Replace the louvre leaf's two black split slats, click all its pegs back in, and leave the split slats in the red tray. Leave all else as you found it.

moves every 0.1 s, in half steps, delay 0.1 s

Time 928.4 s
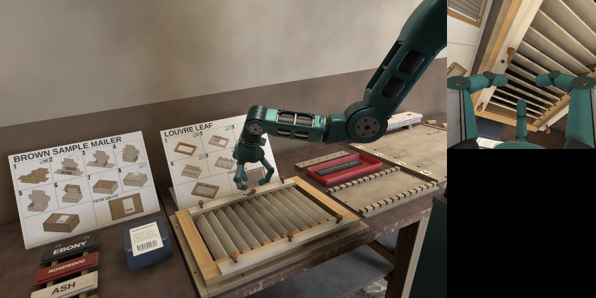C522 R513610442501600496539495408053t500465640i530517639m470517639e582553413

R546492395
R545500392
R544502394
R544506394
R544512396
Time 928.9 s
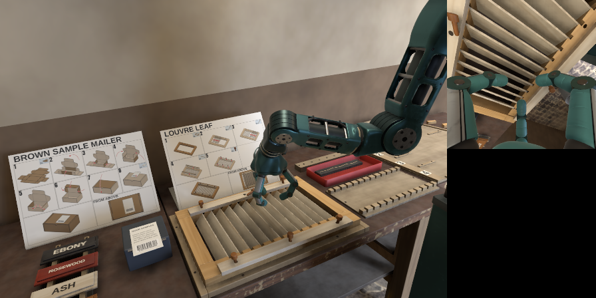C522 R525608415501600496539496408052t500466640i530517639m470517639e595558404

R544522404
R539528413
R528526435
R519520458
R508512481
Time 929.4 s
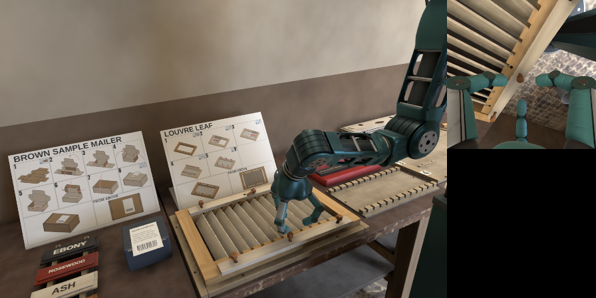C522 R534613394501600496539496408052t500466640i530517639m470517639e603559400

hold
hold
hold
hold
R498508499
R497520497
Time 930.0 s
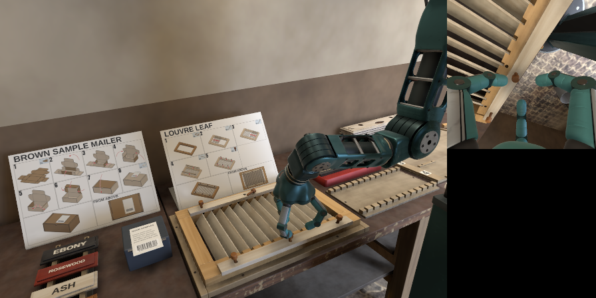C522 R535614392502600495539495408052t500466640i530517639m470517639e603559400

R498536496500502500500
R498546496
R498546496
R497538497
R498528499
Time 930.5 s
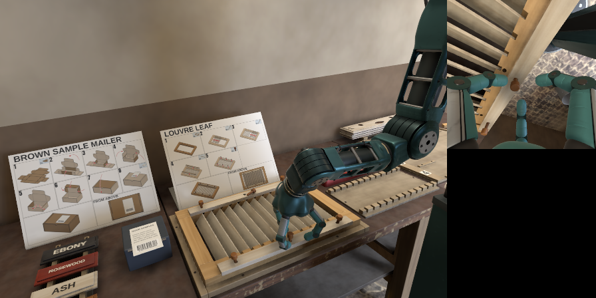C522 R534623391502600495538495408052t500466640i530517639m470517639e602559399

R500520500
R500512500
R500508500
R500504500
hold
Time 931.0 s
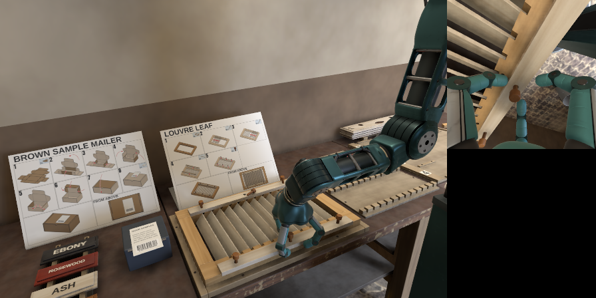C522 R534628391502600495538495408052t500466640i530517639m470517639e601559399

hold
hold
Rt500504497i495497497m504498497
hold
Rm504498498
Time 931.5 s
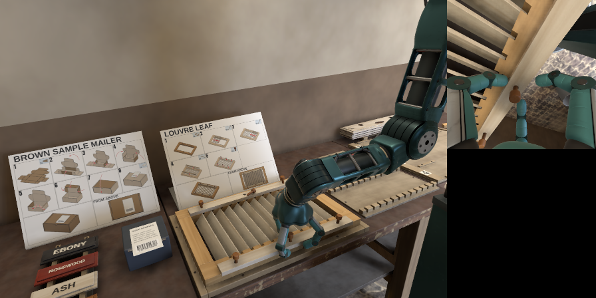C522 R534628391502600495538495408050t500466639i529517638m471517638e601559399

Rt500502499i496498500m505497500
Ri496498500
Rt500498502i499500500m501500500
Rt500502500i495497497m504498497
Rt500507498i491495494m509495494
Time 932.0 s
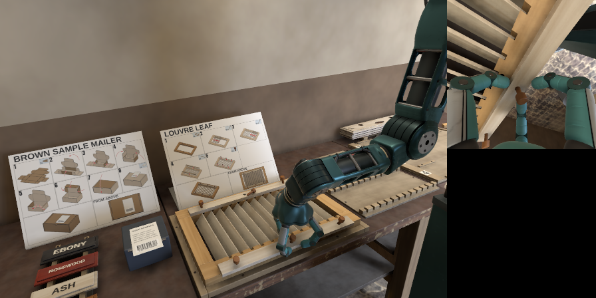C522 R534628391502600495538495408041t500469637i524514637m477514637e601559399

Rt500510495i488493492m511493492
Ri491495494m509495494
Rt500512493i489494495m510494495
Rt500513493
Rm509495496
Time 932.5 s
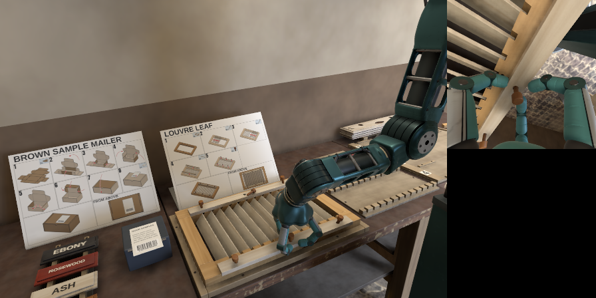C522 R534629391502600495538495408032t500468638i518510633m482510633e601559399

hold
hold
hold
R500496500
R500488500
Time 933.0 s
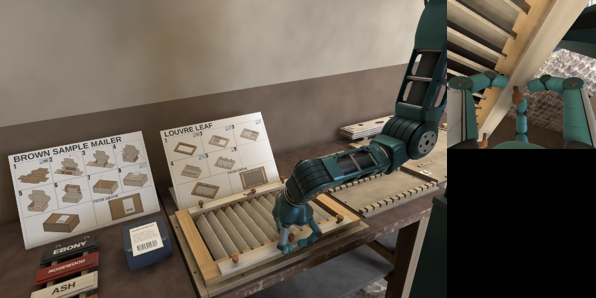C522 R534628391502600495538495408032t500468638i517510634m483510634e601559399

R500480500
R500474500
R499476504
R497480510
R493488520
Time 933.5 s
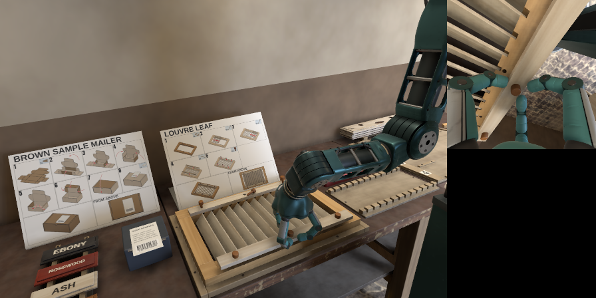C522 R534623392502600495538495408031t500468638i517510634m483510634e602559399

R490496525
R489500522
R493500518
R497500510
hold
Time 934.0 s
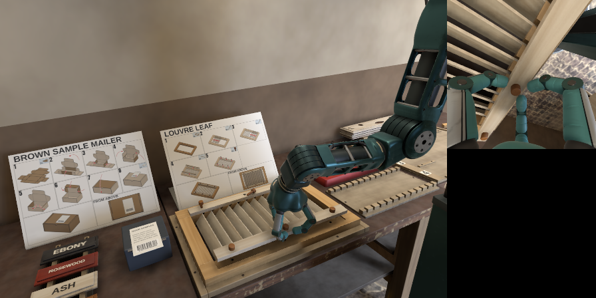C522 R532622397502600495538495408031t500468638i517510634m483510634e601559400

hold
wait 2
R500502500
R500504500
R500508500
R500510500
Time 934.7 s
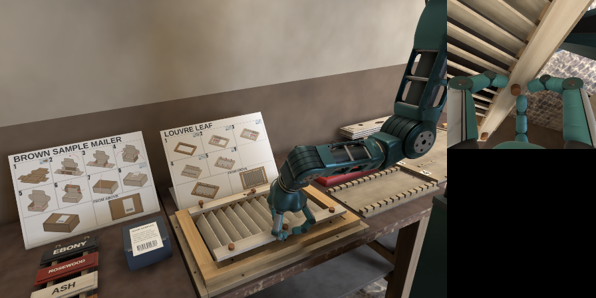C522 R532623397502600495538495408031t500468638i517510634m483510634e601559400

R500514500
R500516500
R500518500
R499518502
R499516502
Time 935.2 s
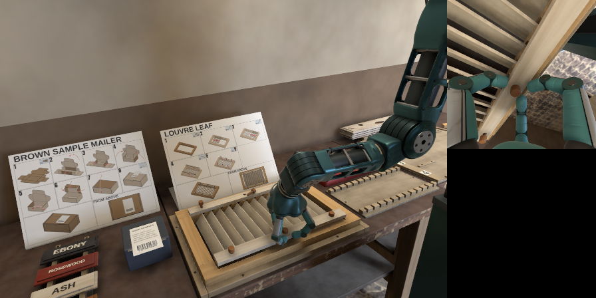C522 R532627397502600495538495408031t500468638i517510634m483510634e601559400

R500512500
R500508500
R501504498
R501504498
hold
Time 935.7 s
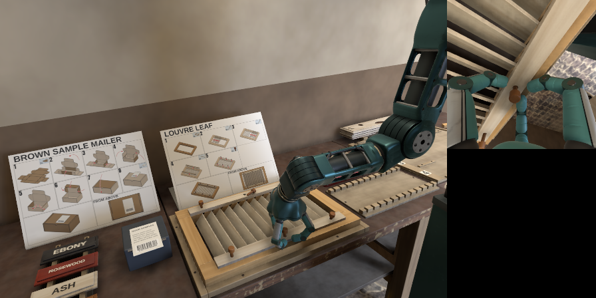C522 R532629397502600495538495408031t500467638i517510634m483510634e600559400

hold
hold
hold
R500500500
hold
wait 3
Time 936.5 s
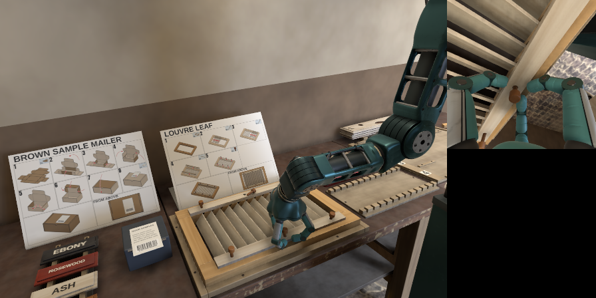C522 R532629397502600495538495408031t500467638i516509634m484510634e600559400

hold
hold
hold
Rt500514494i493496495
R501502498t500510496i498499499m502499499
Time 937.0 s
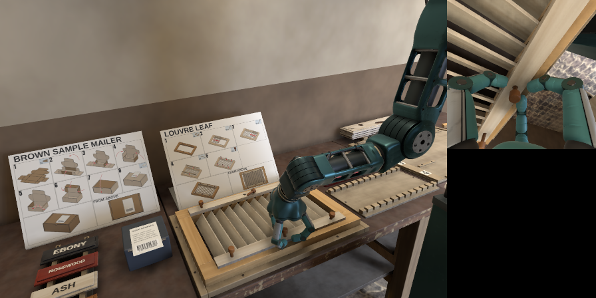C522 R532629397502600495538495408031t500467638i516509634m484510634e600559400

R501504498t500503499i507504503m493504503
Rt500499500i513507505m487507505
R501504498i514508505m486508505
Rm491505503
Ri508504503m494504503
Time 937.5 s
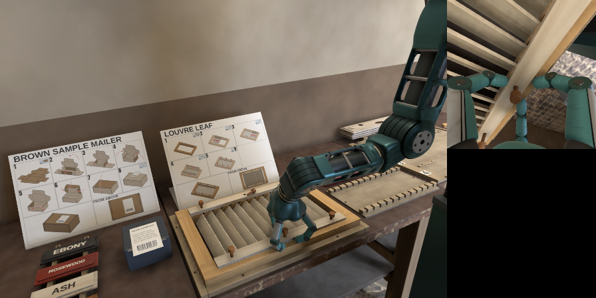C522 R532629397502600495538495408047t500466638i526515637m473515637e600559400

Rm495503503
Ri506503503
Rt500501500
Ri505503503m495503502
R503506497
Rt500500501m496503503
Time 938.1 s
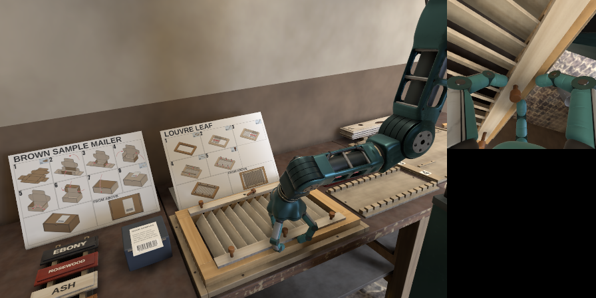C522 R532629397502600495538495408052t500466638i530517638m471517638e600559400

Ri504502503
hold
hold
Rt500501499i504502503
hold
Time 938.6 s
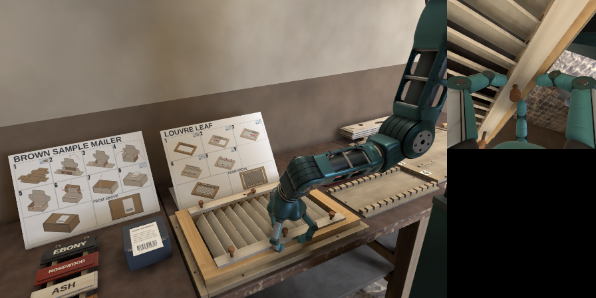C522 R532629397501600495538495408054t500465640i530517639m470517639e600559400

hold
R504506498t500501499
R503500500m497502502
R502488501
R500472503t500502500m498501502
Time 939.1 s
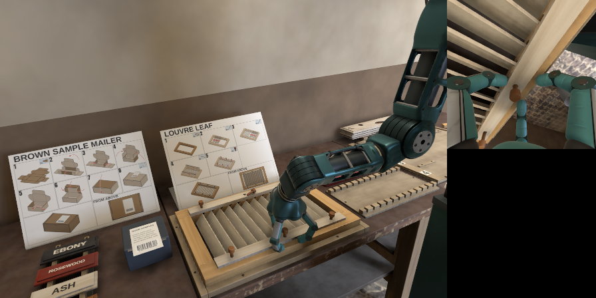C522 R532629397502600495538495408054t500465639i531518640m469518640e600559400

R500454503i499499499m502499499
R500446500t500500501i497498498m503498498
R500452500
R500466500t500499500i498499499
R502484501
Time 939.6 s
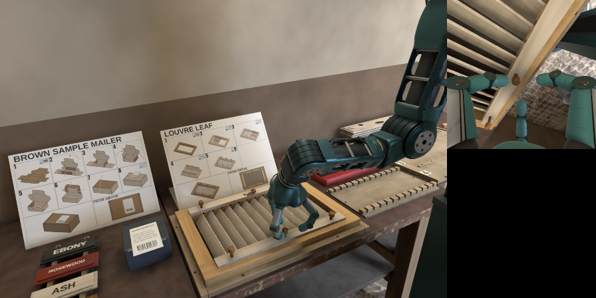C522 R532618397501600495538495408053t500466639i531518640m470518639e601559400

hold
R500500500
hold
Rt500502498i497498497m503498497
R499500502t500504497i495497497m505497497
R497500503502500501500t500504498
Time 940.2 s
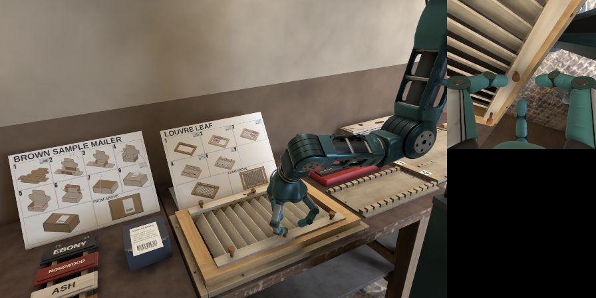C522 R532616397502600495538495408050t500467638i529517638m472516638e601559400

R498500506i496498499m503498499
R499500504504500501500i495497500m504497500
R499500504t500501500m504498500
R499500504t500502500i496497500m504498500
R498500506502500501500t500506500i495497500m504498500
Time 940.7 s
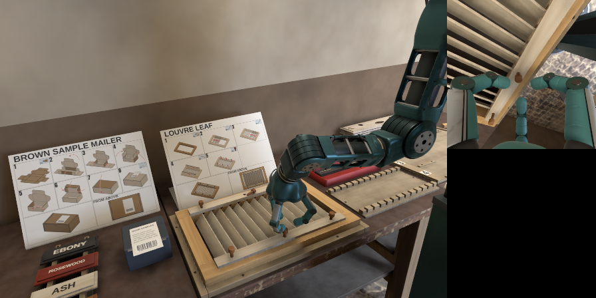C522 R531616398501600497538497407037t500471636i522513637m478513636e601559400

R498500506503500503500m504498500
R499500504t500504500i495497500m504498500
R499500504503500500500t500504500i495497500m504498500
Rt500504500i495497500m504498500
Rt500504500i495497500m504498500
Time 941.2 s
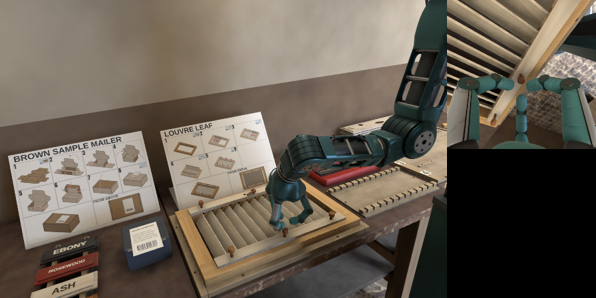C522 R531616400500600500538499407023t500478637i515509637m483510636e601559400

Rt500504500i495497500m504498500
Rt500504500i495497500m504497500
Rt500505500i495497500m504497500
Rt500505500i495497500m504497500
Rt500505500i495497500m504497500
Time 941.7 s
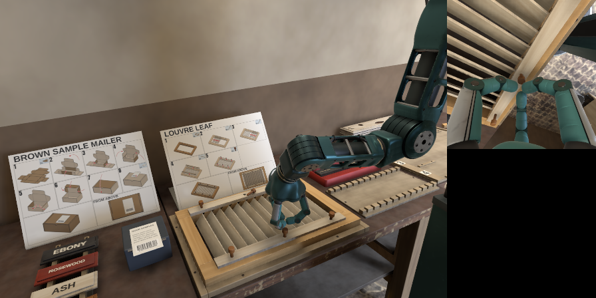C522 R531616400500600500538500407008t500485637i508504637m489506637e601559400

Rt500505500i497498499m505497500
Rt500505500i498499499m505497500
Rt500505500
Rt500506499
Rt500503498i495497497m505497496
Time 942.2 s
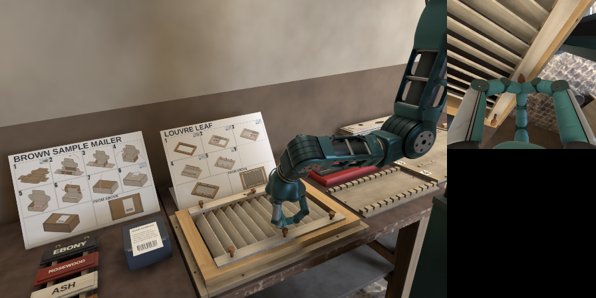C522 R531616400500600500538500407000t500492638i506504638m493504639e601559400

Rt500503497i495497496
Rm506497496
hold
R500502500
R500508500m505497496
R500518500
R500526500
R500530500502500501500m504497496
R500526500i496498496
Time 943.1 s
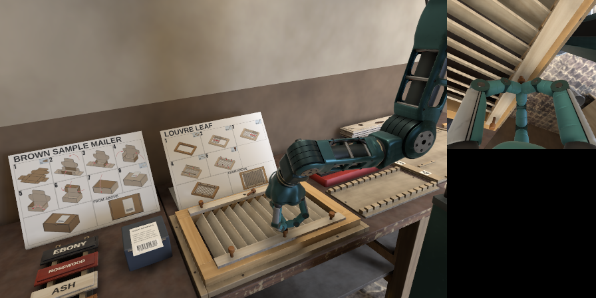C522 R531619400501600500538500407000t500491637i506503638m493504638e601559400

R500524500
R502524501i496498497
R502528501t500506496i492495494m508495494
R503528500t500510494i487493490m513493490
R501522498t500511493i486492489m514492488
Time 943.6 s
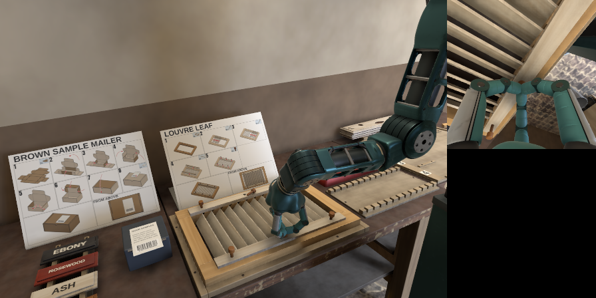C522 R531625400499600500538501407000t500492636i506503636m493504637e601559400

R503522500
Rm514492490
hold
hold
R503508500
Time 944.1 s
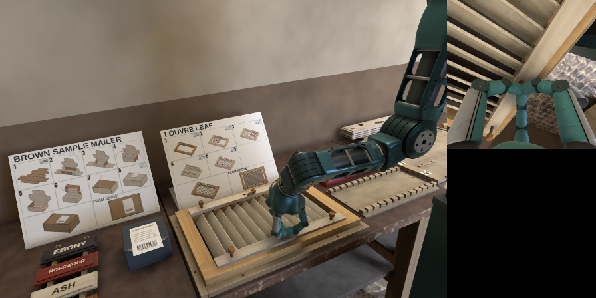C522 R530625400499600500538501407000t500493635i506503635m494504635e600559400

R504492501
R513468506500506497500
R529446511500512500500i486492489m514492489
R557448522500522500500
R583462532500532500500
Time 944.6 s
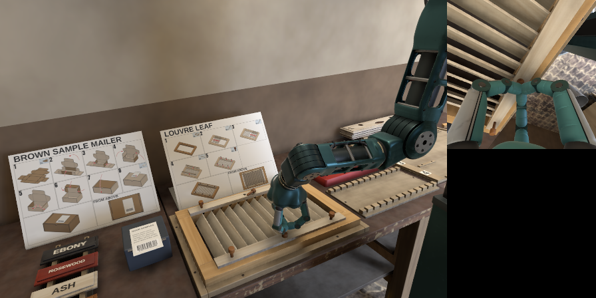C522 R533619401500600500534500406000t500493636i505503636m494504637e603560401

R597480539498540499500
R602494543498542499500
R600504542501542498500
R593508538501538498500t500508494i487493491m513493491
R572508529501528498500t500503497i493496495m507496495
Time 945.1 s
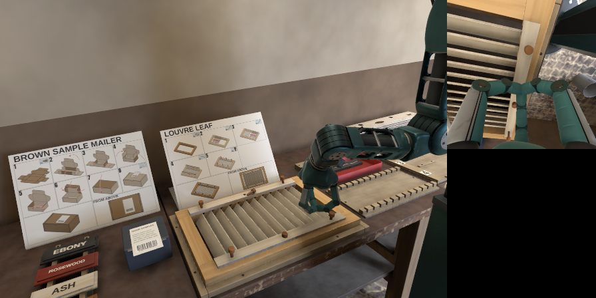C522 R557615410499600500502500400000t500493637i505503636m494504637e622560405

R547508518500518500500t500501499i497498498m503498498
R524506509501510498500t500501498
Rt500501498m503498497
hold
R498500499
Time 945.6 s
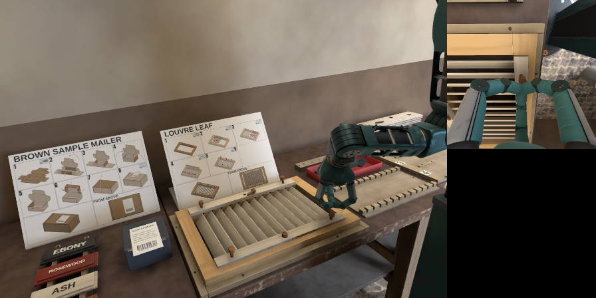C522 R568616415500600500486500401000t500491637i506503637m493504637e631559406

hold
Rm503498497
Ri497498497
hold
R500502500i498499498
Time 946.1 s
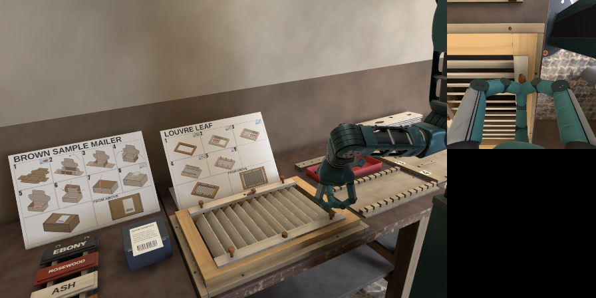C522 R568616415500600500486500401000t500491636i506503636m493504637e631559406

R500510500
R503518500
R503524500
R503528500m503499498
R500528500
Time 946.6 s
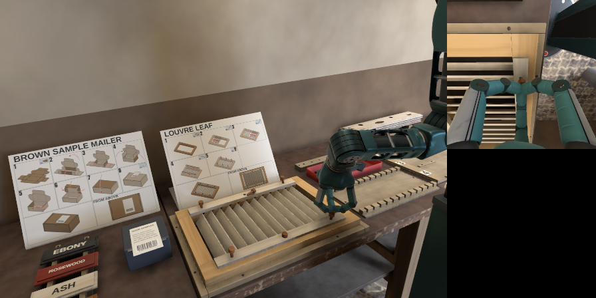C522 R568620415500600500486500401000t500491636i506504636m493504637e631559406

R499524502
R499524502t500504498i495497497m505497496
R500526500t500507496i490494493m510494493
R501526498t500510494i487492490m514492490
R500520497
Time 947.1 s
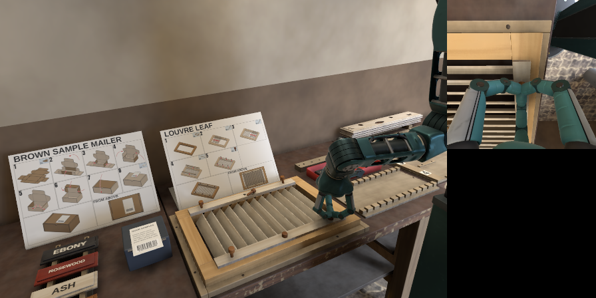C522 R568625415500600501486501401000t500492635i506503635m493504635e630559405

R501520498i487492490
Rm514492490
hold
hold
hold
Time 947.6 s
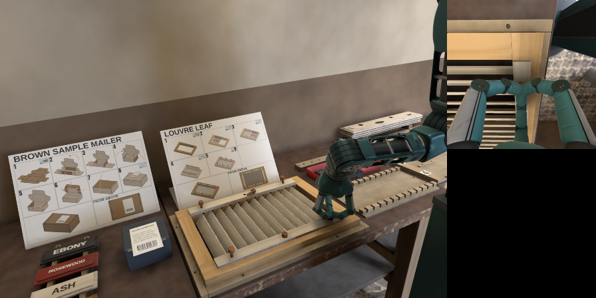C522 R568625415499600501486501401000t500493635i506503635m494504635e630559405

R501506498t500509495i486492491
R500492500
R495470509498498499500m514492490
R488450524500496500500t500509493i486492489
R479450547500492500500
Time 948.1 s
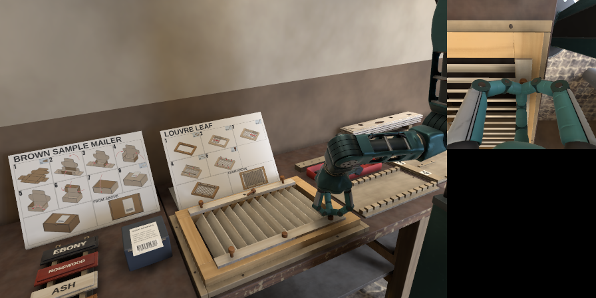C522 R567621416500600500487500401000t500493636i505503636m494504637e630559405

R471462569500490500500
R463476589500488500500
R459488599500488500500
R457496605502486501500
R457498605503486500500t500508494i488493491m513493491
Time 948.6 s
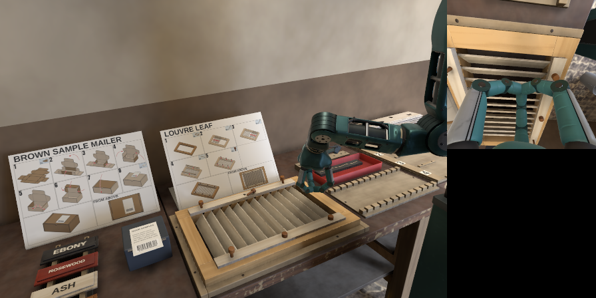C522 R559614437500600499496499400000t500493636i505503636m494504637e623560402

R458500603503486500500t500503497i493496495m507496495
R458502603502486501500t500501499i497498498m503498498
R461506600502486501500
R464508590502488501500t500501498
R472508568502492501500m503498497
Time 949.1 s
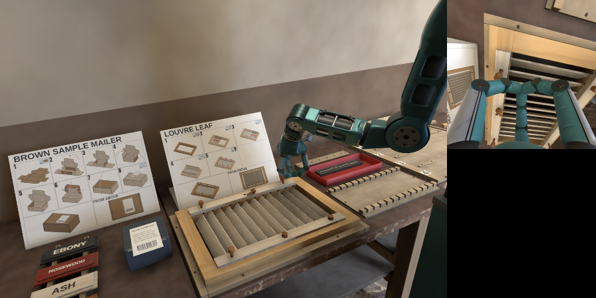C522 R548615463500600499509499400000t500491637i506503637m493504637e607560409

R481508544502494501500
R491504521
Ri497498498
hold
hold
